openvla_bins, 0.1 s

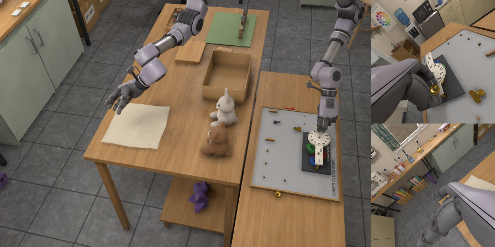R -276 -59 1362, -52 85 -6, -52 -25 82, 96, tips 15 -12 123, 26 105 124, 5 106 125, -16 106 122, -40 102 103. L 597 5 1582, 5 69 73, 13 -72 68, 30, tips 15 -24 124, 22 -69 125, 5 -69 125, -11 -40 66, -27 -37 59. Base. Camera 1305, -6 -67 -74

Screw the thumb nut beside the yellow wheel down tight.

128 128 128 128 128 128 255 128 128 128 128 128 128 128 128 128 128 128 128 128 128 128 128 128 128 125 101 99 80 128 128 128 128 128 128 128 128 128 128 128 128 128 128 128 128 128 128
